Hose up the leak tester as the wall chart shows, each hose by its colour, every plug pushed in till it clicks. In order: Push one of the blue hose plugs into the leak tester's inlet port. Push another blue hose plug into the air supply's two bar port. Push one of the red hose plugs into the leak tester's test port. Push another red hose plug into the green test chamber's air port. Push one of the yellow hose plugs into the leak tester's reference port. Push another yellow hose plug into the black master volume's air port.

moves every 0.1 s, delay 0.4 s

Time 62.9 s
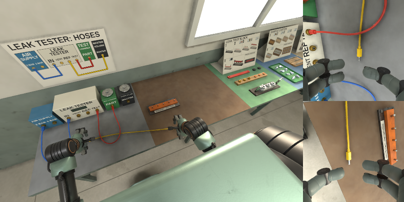C552 R538661327490589545488454588027t500477630i512522631m488522630e583621232 L409661308482586547522550416028t500523630i512478631m488478631e448631209

R499519513486502497500 L495519512486498494500
R498519513485501497500 L496520512485498494500
R499520511485501497500 L496519511485498494500
R499519510485502497500 L497518510485498494500
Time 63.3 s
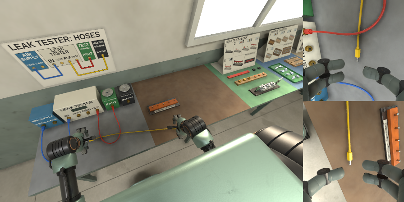C552 R537665329491592539489460591027t500477630i512522631m488522630e580624240 L408665310484590541524543413028t500523630i512478631m488478631e445631216

R499519508486502497500 L497518508485498494500
R499520506487501497500 L497520506486498494500
R499520504489501498500 L498520504488498495500
R500518502493501499500 L499518502493499497500
